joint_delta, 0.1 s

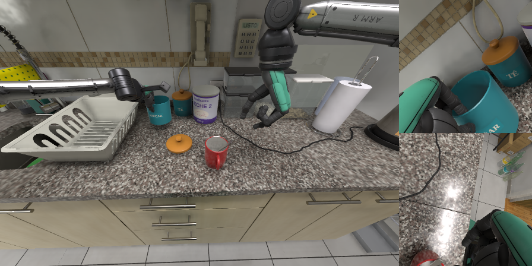R joints 130 45 -103 102 -63 105 -11, 449 -153 1101, 13 46 -88, -38 -79 -48, 18, tips 15 24 124, 15 70 125, 7 44 74, -10 40 66, -21 39 59. L joints 119 45 -114 99 51 -54 77, 653 183 1030, 30 2 -95, -95 -8 -30, 0, tips 15 -39 123, 17 -51 125, 7 -45 63, -10 -43 56, -22 -42 51. Torso joints 243. Camera 145 -2 1306, 77 -2 -63, -3 -100 0

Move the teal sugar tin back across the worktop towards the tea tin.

R500501500500500500499501t500500500i500500500m500499499r500500500l500500500 L457440510363521538459500t505478490i505523488m500500500r500501500l500500500
